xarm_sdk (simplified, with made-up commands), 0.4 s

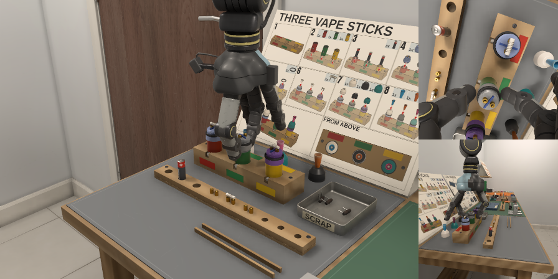R 670 206 79, 0 1 -100, 93 36 1, 37, tips 0 -31 176, 30 100 175, 0 29 178, -30 108 170. Camera 145 -393 448, 54 73 -42, 79 -61 -3
arm.set_servo_cartesian([669.6, 206.1, 78.6, 179.7, -0.3, 111.2])
arm.set_gripper_position(204)
arm.move_thumb(0.0, -30.8, 175.8)
arm.move_index(30.3, 99.6, 174.8)
arm.move_middle(0.0, 29.1, 178.1)
arm.move_ring(-30.3, 107.9, 170.3)

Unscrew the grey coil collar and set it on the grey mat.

arm.set_servo_cartesian([669.7, 206.4, 77.5, 179.8, -0.3, 70.5])
arm.set_gripper_position(185)
arm.move_thumb(0.0, -28.5, 175.9)
arm.move_index(30.3, 124.4, 156.6)
arm.move_middle(0.0, 26.2, 178.2)
arm.move_ring(-30.3, 124.8, 156.7)
